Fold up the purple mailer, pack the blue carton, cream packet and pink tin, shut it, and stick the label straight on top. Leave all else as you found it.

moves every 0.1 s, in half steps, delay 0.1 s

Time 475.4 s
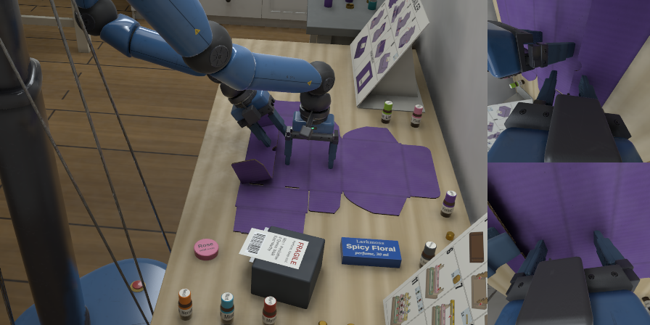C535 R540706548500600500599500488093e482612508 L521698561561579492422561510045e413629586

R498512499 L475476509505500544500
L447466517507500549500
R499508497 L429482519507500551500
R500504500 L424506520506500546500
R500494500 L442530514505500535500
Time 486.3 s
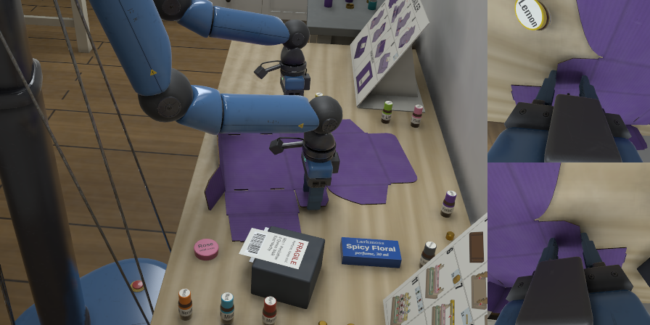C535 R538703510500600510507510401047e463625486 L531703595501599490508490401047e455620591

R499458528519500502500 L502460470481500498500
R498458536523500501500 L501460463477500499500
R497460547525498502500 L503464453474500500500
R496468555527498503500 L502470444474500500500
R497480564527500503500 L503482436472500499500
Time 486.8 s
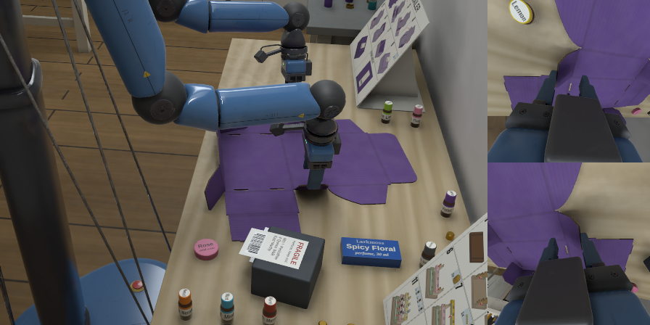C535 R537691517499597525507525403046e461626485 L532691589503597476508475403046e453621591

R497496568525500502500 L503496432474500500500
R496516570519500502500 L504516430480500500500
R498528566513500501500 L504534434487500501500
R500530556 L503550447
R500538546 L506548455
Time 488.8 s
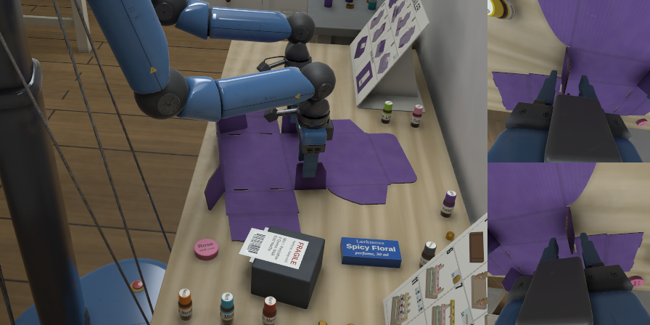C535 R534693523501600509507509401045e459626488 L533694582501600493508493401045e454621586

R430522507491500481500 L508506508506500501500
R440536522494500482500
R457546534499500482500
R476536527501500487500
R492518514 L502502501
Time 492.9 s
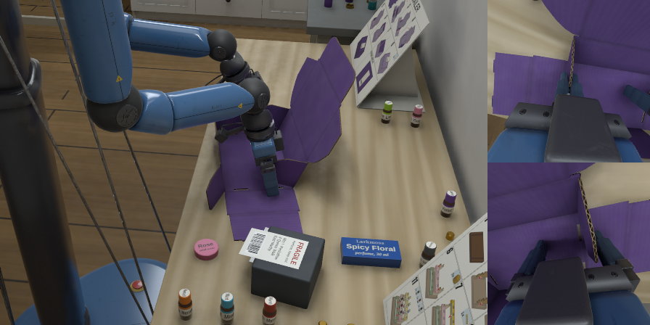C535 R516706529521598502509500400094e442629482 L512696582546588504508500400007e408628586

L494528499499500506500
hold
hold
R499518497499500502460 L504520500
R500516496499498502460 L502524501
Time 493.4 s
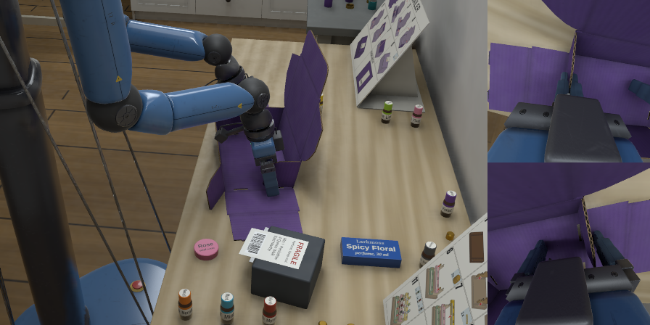C535 R516706529521598502509500400094e442629482 L509699581545589504508500400007e406628586

R499506491499498502460 L500528500
R501498487 L499530502
R503498482500500500460 L497530501
R506498476502500501460
R506500476500500500460
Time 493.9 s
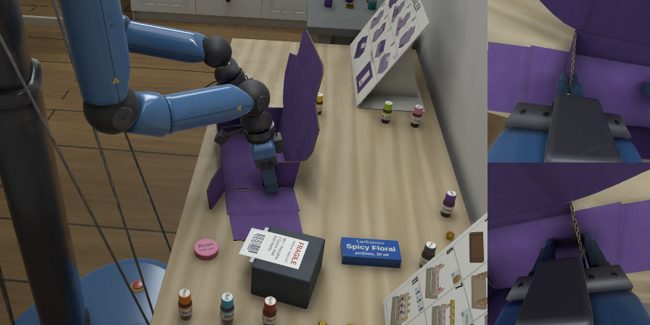C535 R516705525521598502510500400049e440629481 L509700581545589504508501400007e406628586

R504500480500500500460
R505500489500500500472
hold
hold
hold
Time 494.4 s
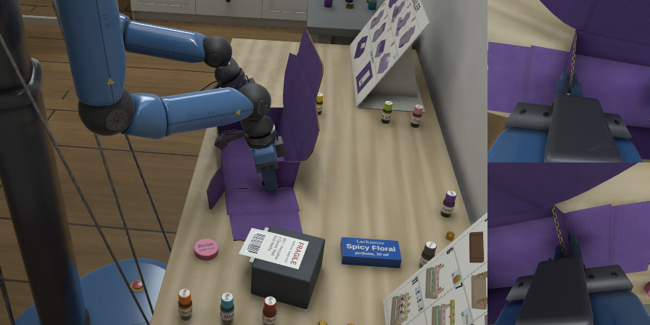C535 R516705522521598502510500401007e438629480 L509700581545589504508501400007e406628586

hold
R506502501 L499528502
R522504509500500500500 L510526511498498504500
R543508523500498500500 L526526520498496504500
R559508534500496500500 L545524528497494501500
R570508541501492503500 L559522536499494502500
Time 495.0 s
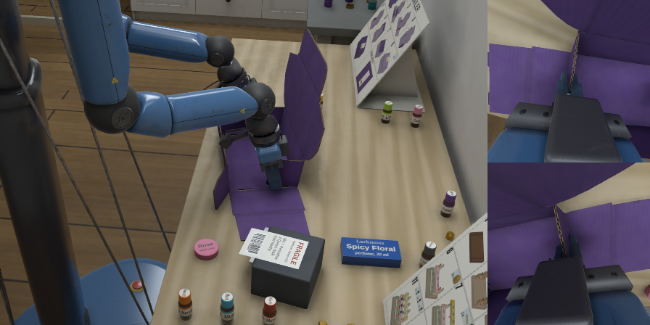C535 R520705524521598502511500401006e442629482 L511701583544590505509501400007e409628586

R573508542501490503500 L561522541499494502500
R569508543501490503500 L559522540499492502500
R560508539501492503500 L550520535
R546508530501494503500 L539518525499494502500
R524512519 L523518517
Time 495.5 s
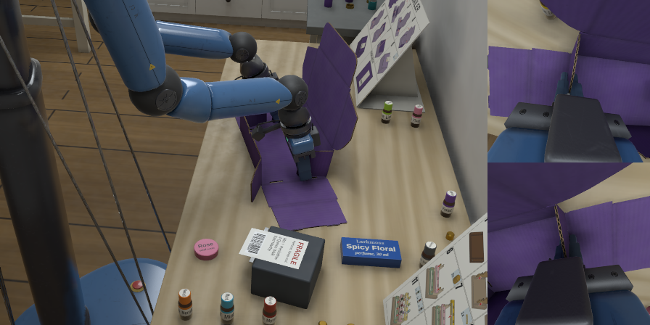C535 R538705534521598503516500401006e460625493 L525701592545589506514500401007e422629585

R509516508501496503500
R500516504
L504518502
hold
hold
R500516504501498503510
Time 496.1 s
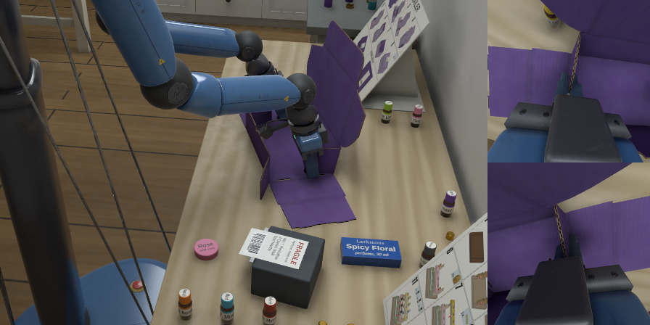C535 R541705536522598504517500402006e464624495 L528701594545589507516500401007e425628586

hold
hold
hold
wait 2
R503514499500496500500 L501520503
R505514493500494500500 L501522503
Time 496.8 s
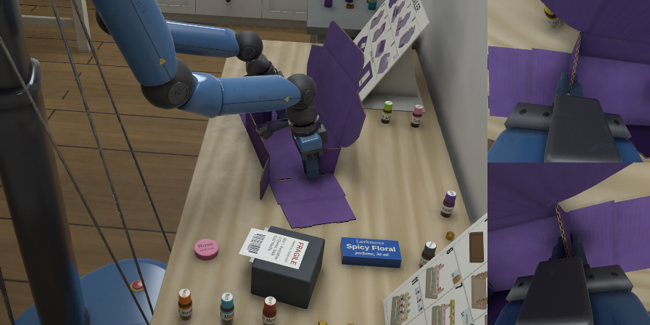C535 R541706536521598504518500402016e464624495 L528701594545589507516500401007e425628586

R507516490499494502500 L499526502
R508518491 L497532501500500504500
R508518492500498500500 L496534498
L494536498
L494538498
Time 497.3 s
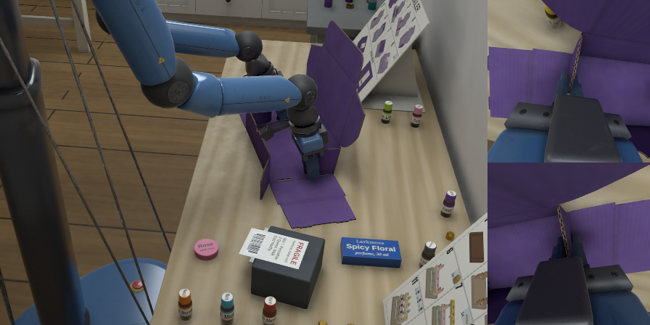C535 R541706536520598506522501402016e464624495 L528702594545589507515499401007e426628586

hold
hold
hold
hold
R508518492498500499484 L490536498
R508514492 L490540498
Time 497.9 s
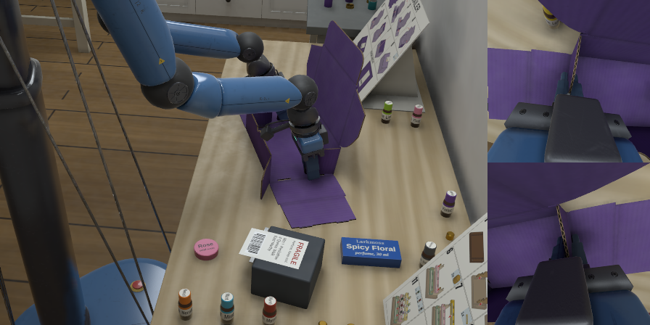C535 R541706536520598506522502402016e464624494 L528702594545589506515500401007e426628586

R508506492 L488542497
R508498492 L488544497
R505498498 L486542498
hold
hold
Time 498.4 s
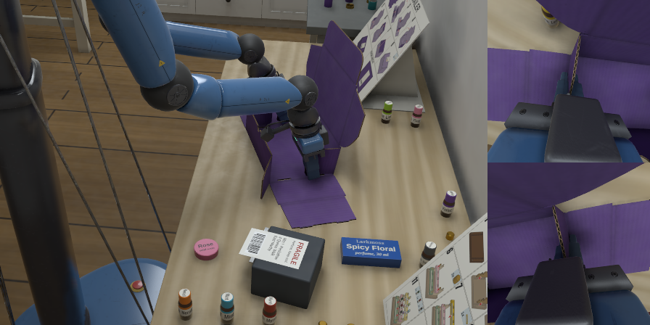C535 R541706535520598505522500403007e463624494 L529703594544589507516499401007e426628586

R505498498
hold
hold
R505500498
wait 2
R505500498
R504506500
R504512500
R504512500
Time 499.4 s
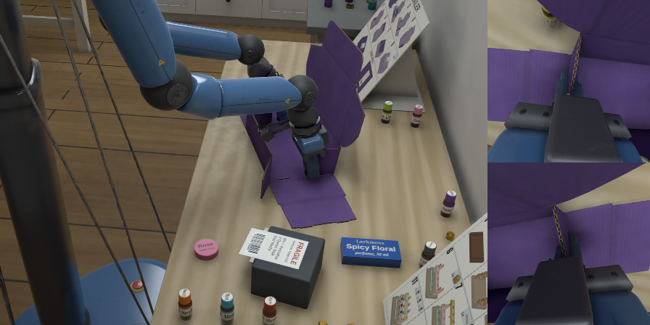C535 R541706535521598505522500403006e463624494 L529704594544589507516500401007e427628586

hold
hold
L489518500501500503508
L496502500
L500498500
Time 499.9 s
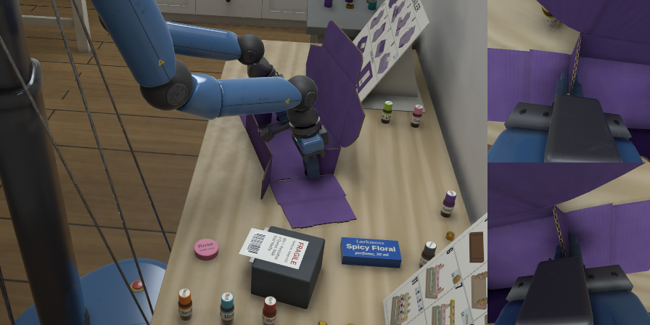C535 R541706534520598505523500403006e464624494 L528704594544590507516500401007e426628586

L502494501
L506484501
L511472500
L514468502
L512470503
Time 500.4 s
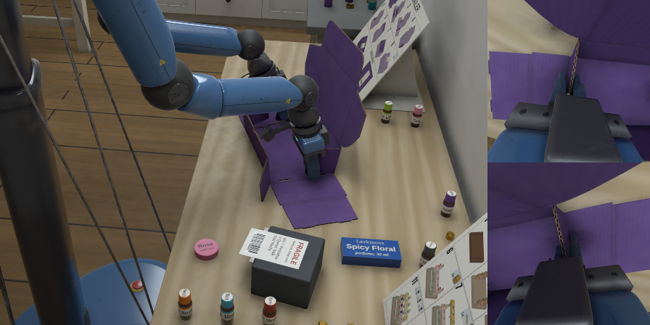C535 R541706535520598505522500403006e464624494 L528700594544590507516500401015e426628586

L509480504
L506492502
hold
hold
L503502499
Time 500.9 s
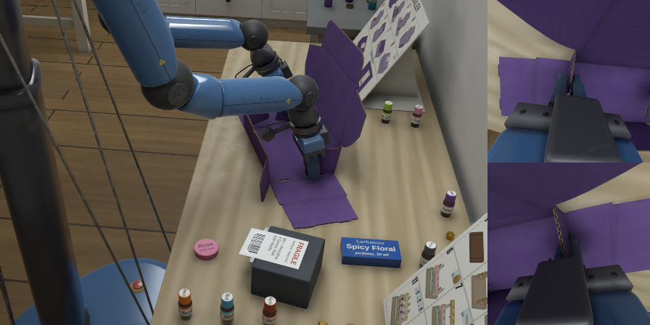C535 R541706535520598505522500403006e464624494 L530695595544590507516500401015e426628586

hold
hold
hold
L504504500
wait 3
L504502502499500502485
hold
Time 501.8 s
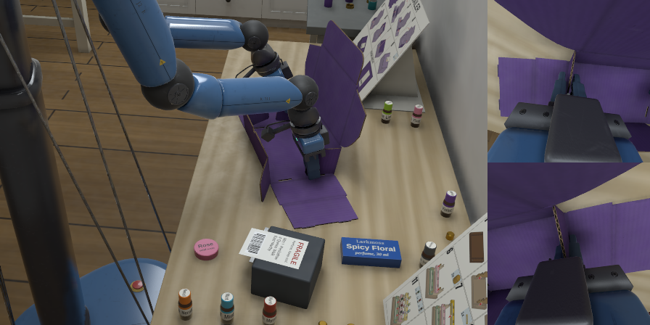C535 R541706535520598505522500403006e464624494 L530695595544590507516500401015e426628586

hold
hold
L503502499
hold
hold
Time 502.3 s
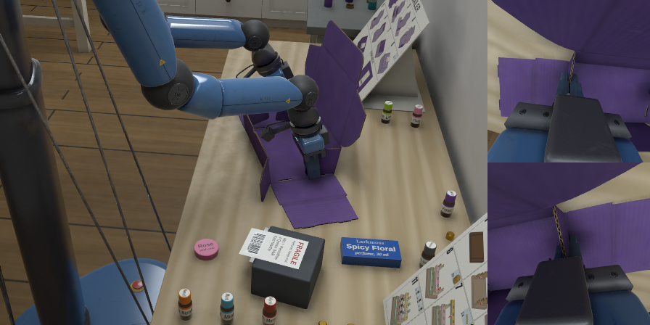C535 R541706535520598505522500403006e464624494 L530695595543590507516500401006e427628586

hold
R503512499500500500510
hold
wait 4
L500502500
R503514497500498500500 L498504499
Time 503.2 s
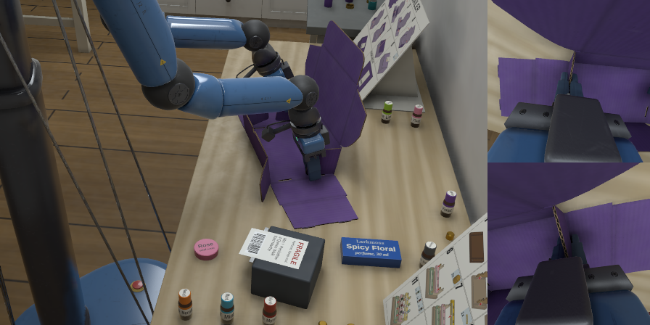C535 R541706535520598505522500403015e464624494 L530695595543590507516500401006e427628586

R505514498 L496506498
R505516498 L494508498
L494510498
L493512497499500502500
L492512499
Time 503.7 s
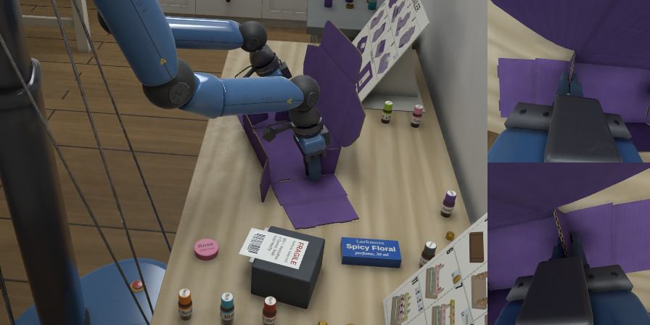C535 R542706535520598505523500403015e465624494 L530695594545589507516500401006e426628586

L492514499
hold
hold
hold
R503516497501498498500 L494514498501500503500
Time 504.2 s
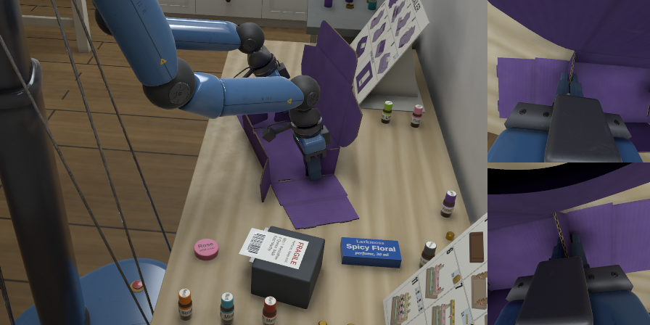C535 R542706535520598505523501403015e465624494 L529696594546589507516500401006e424628586

R503516497501496498500 L493514497502500496500
L492514499502500496500
L494514499501500498500
L496512498
hold
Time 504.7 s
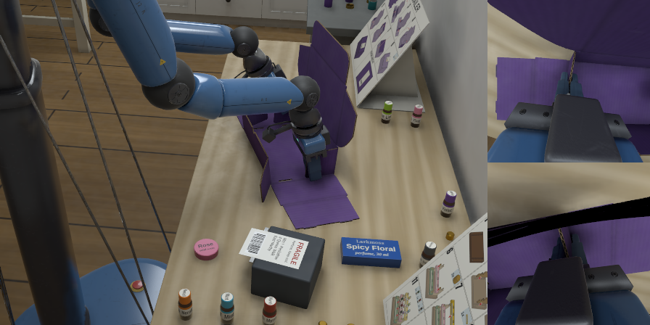C535 R542706535520598506525501403016e464624494 L528696594551586509516500401006e421629585

hold
R503510497498500499484
R503504497
R503502497
hold
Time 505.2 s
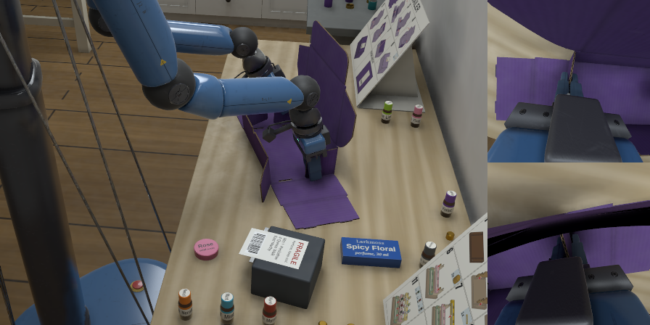C535 R542706534520598505525500403016e464624494 L528696594551586509516500401006e421629585

hold
R502504501
R502508501
R502512501
hold
